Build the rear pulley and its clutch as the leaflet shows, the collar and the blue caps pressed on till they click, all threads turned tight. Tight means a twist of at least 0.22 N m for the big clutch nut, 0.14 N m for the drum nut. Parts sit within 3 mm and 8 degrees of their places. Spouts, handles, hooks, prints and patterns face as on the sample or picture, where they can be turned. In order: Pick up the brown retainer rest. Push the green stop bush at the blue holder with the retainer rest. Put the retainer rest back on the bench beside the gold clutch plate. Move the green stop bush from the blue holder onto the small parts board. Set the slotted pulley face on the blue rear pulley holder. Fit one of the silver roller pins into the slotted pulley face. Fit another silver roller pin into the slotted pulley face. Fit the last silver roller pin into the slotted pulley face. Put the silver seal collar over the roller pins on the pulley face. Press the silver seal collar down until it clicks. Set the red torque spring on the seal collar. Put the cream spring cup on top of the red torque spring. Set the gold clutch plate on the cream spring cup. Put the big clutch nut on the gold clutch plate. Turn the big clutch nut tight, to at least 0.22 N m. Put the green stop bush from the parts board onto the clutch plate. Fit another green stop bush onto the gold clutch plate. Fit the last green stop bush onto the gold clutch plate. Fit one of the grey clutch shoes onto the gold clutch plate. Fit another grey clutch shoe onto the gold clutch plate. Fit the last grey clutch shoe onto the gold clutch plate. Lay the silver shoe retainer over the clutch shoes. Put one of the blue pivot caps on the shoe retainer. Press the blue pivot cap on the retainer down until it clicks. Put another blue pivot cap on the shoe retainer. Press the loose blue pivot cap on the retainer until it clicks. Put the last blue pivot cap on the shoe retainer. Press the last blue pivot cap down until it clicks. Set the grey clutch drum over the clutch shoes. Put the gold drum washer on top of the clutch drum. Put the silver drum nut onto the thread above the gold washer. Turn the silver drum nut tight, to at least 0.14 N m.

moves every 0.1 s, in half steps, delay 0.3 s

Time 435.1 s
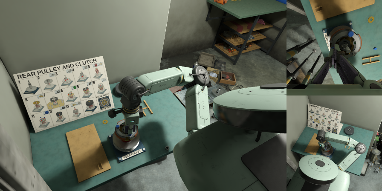C546 R499675368500600500480500598000e570638417

R500504500
R500508500
R500510500
R500512500
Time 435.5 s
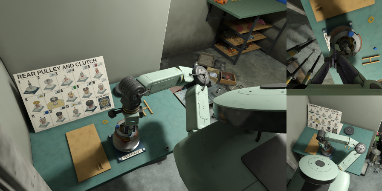C546 R499675368500600500479500598000e570638417

R500512500
R500516500
R500518500
hold
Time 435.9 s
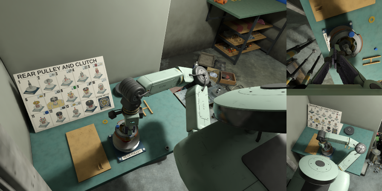C546 R498676368500600500480499598000e570639417

hold
R500512500
R500506500
R500488500
R500468500500500500520
R501444502
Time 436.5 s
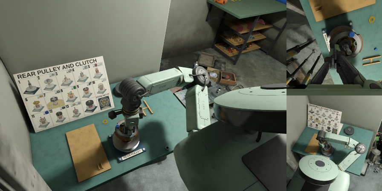C546 R498676368500600500480500598000e570639417

R501436509
R500452527
R497472549
R499502573e536504498
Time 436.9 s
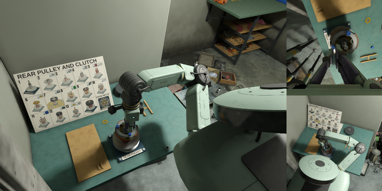C546 R499665369500600500480500598018e570634415

R499526585e547508498
R500542588e550504492
R499552584e540514498
R500558582e529532507
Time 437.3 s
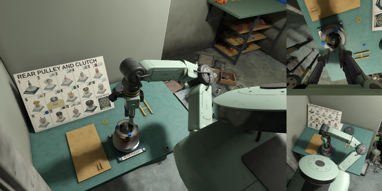C546 R498665383500600500480500598026e577635415

R499562579e526524504
R497564579e526510497
R499564579e518520501
R499566579e512534508
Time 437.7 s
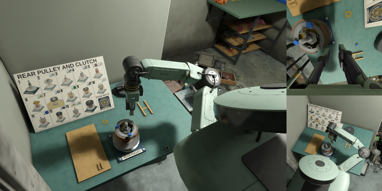C546 R498678401500600500480500598026e584640416

R497564577
R499560573
R499554565
R498542547
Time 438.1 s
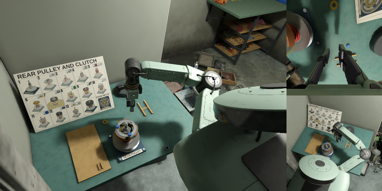C546 R498692419500600499480501598026e587646417

R499528531
R500512515
hold
hold
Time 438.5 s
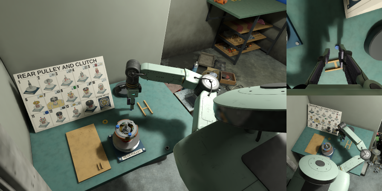C546 R498701430500600500480500598026e587651418

hold
hold
hold
hold
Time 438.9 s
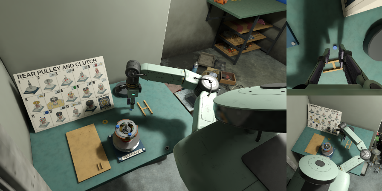C546 R498701430500600500480500598026e587652418

hold
R498508499
R498518501
R498528501
R499532502
R499526502498498499500
R500514500
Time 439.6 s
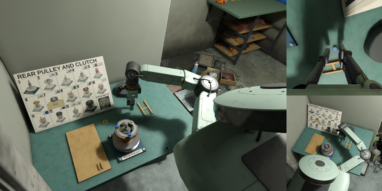C546 R497705430500600500480500598026e587653419

R500506500500500500500
hold
hold
R500500500500500500474
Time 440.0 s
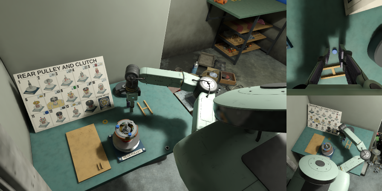C546 R497709430500600500479501598026e587655419

hold
hold
hold
hold
hold
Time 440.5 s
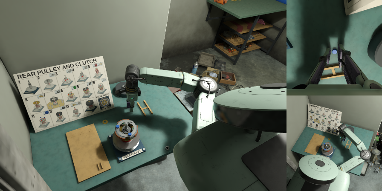C546 R497709430500600500479500598014e587655419

hold
hold
hold
hold
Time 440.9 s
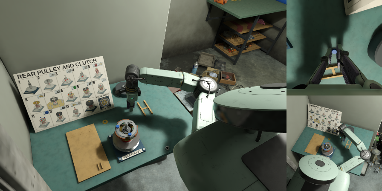C546 R497709430500600500479500598013e587655419

R499490496
R501476490
R502456471
R503442451
R502432432
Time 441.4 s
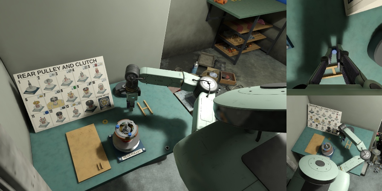C546 R497706429500600500479500598013e587654419

R503428421
R504428420
R504426418
R503430415
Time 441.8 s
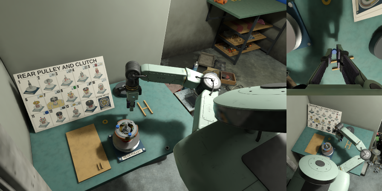C546 R498692416500600500479500598013e587646417

R503438415
R503456415
R504474420
R502492444
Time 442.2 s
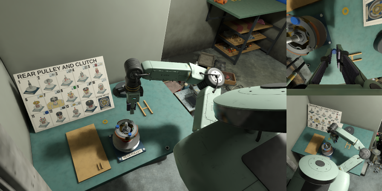C546 R499677397500600501479499598013e586635414

R502502467
R500506485
R499502496
hold
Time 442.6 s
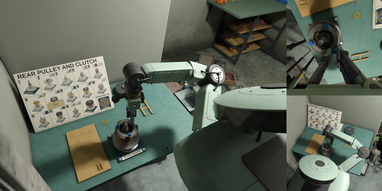C546 R500674384500600500479500598013e584631412

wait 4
R499504502
R498506501
R498508499502500501500
R500510500
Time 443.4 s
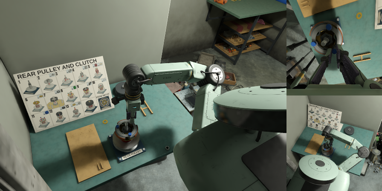C546 R500674384500600500479500598013e584631412

R500512500
R500510500
R500506500
hold
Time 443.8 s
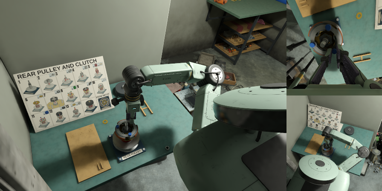C546 R499676384500600501479500598013e584632412

hold
R500502500500502500510
R500502500500502500508
hold
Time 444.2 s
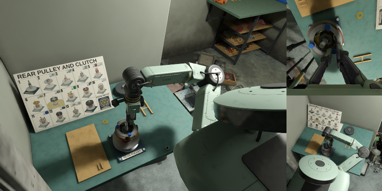C546 R499677384500600501479499598013e584632413

hold
hold
hold
R500494500
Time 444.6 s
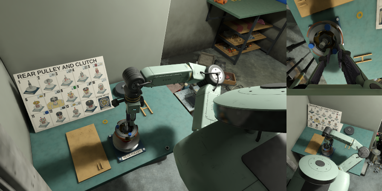C546 R499677384500600501480499598021e584632413

R499488502500500500479
R501488504
R501492504
hold
R499500502
hold
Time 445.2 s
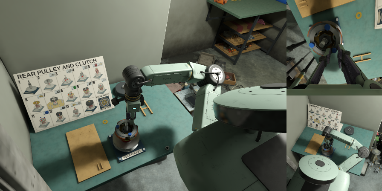C546 R500675385500600500480499598015e584631412

hold
hold
R500504500
R500508500
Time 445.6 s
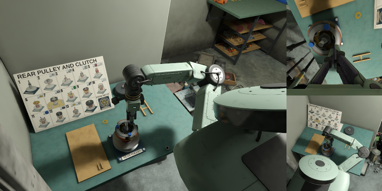C546 R499675385500600500480499598000e584631412

R500510500
R500512500
R500514500
R500518500
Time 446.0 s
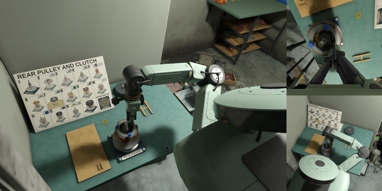C546 R499676385500600501480499598000e584632412

hold
R500518500
hold
hold
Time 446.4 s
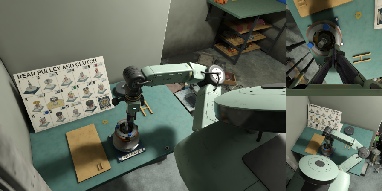C546 R499676385499600501480499598000e584632413

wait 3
R500512500
R500504500
R500484500
R499460502500500500534
R499444510
R496446526500504500500
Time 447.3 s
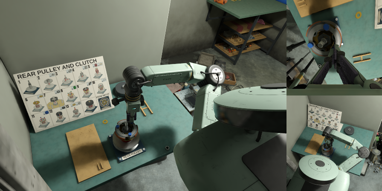C546 R499676385500600500480500598000e584632412

R490468553498510499500
R487494578499514498500
R484510593501516498500
R482518601502518501500
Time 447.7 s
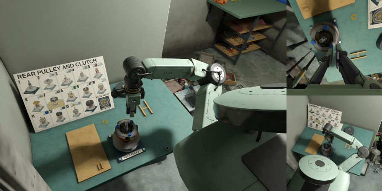C546 R499665389499600500482500598017e583628411

R482520605502520501500
R482522607502520501500
R482522605502518501500
R482522605502518501500
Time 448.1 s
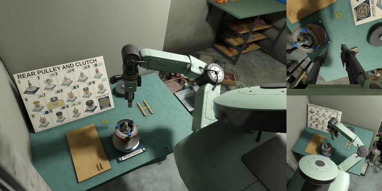C546 R495667410500600500495500600040e581631413

R482522607502520501500
R482522605502520501500
R482520605502518501500
R481522603502518501500
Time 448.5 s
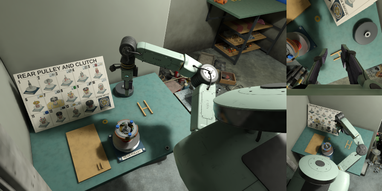C546 R491672433501600499509501600040e575635415

R482534593502518499500
R486550581502514499500
R491568558504510501500
R495578538504508501500
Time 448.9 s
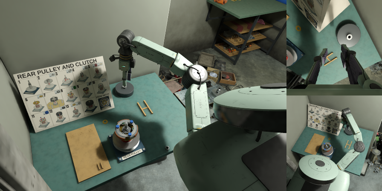C546 R487676456501600498523502597040e563639418

R496564520
R497544510
R499522504
hold
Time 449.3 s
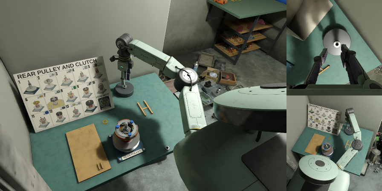C546 R486691467501600499530501595040e560646420

hold
hold
hold
hold
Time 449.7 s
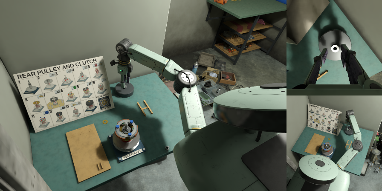C546 R485695468501600500530500595040e560647420

hold
R499508502
R499514502499502502500
R499522504
R499524502
R500520500
R500510500
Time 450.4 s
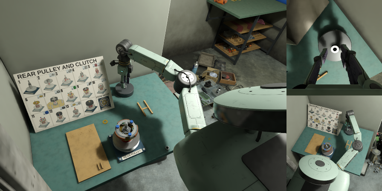C546 R485697468500600500531500595040e561649420

R499504502
hold
R500500500502500501472
hold
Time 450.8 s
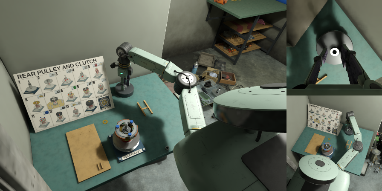C546 R485700469500600499531500595040e561650421

hold
hold
hold
hold
